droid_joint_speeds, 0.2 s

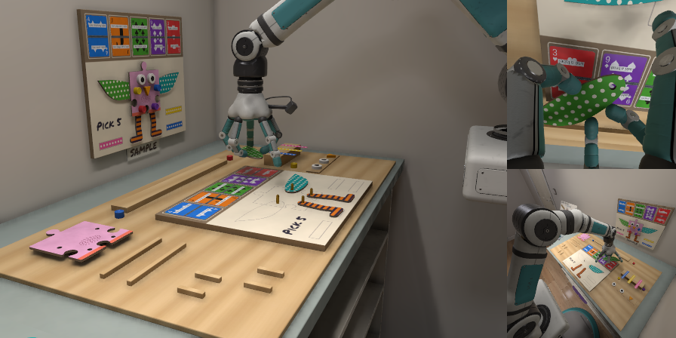R joints -6 33 93 0 53 -37, 635 57 72, 0 -1 -100, 73 69 0, 42, tips 0 -32 133, 97 -31 141, 15 21 133, -18 24 132, -98 -32 140. Torso joints 642. Base. Camera 173 1041 336, 40 -88 -27, -91 -42 0

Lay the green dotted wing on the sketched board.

[-0.28, -0.22, 0.36, 0.03, -0.15, -1.60, 0.83, 0.000, 0.000, 0.000, 0.000, 0.000, 0.000, 0.000, 0.000, 0.000, 0.000, 0.000, 0.000, 0.000, 0.000, 0.000, 0.000, 0.000, 0.000, 0.00]
